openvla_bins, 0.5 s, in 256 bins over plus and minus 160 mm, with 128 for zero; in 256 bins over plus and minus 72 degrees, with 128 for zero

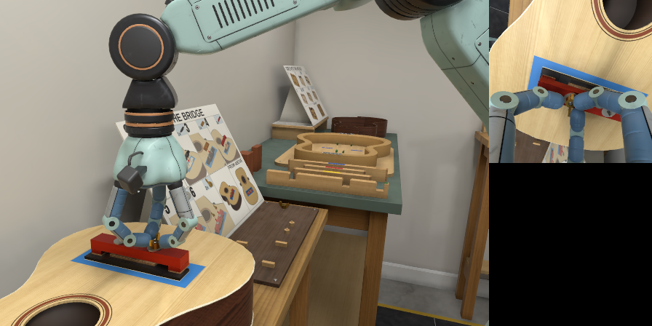R -120 108 518, -1 97 24, -86 -13 50, 14, tips 0 -18 133, 13 5 131, -4 12 131. Base. Camera 354, 2 -97 -24

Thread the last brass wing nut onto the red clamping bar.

128 118 125 128 110 124 59 128 126 128 131 131 129 120 127 129 128 128 128
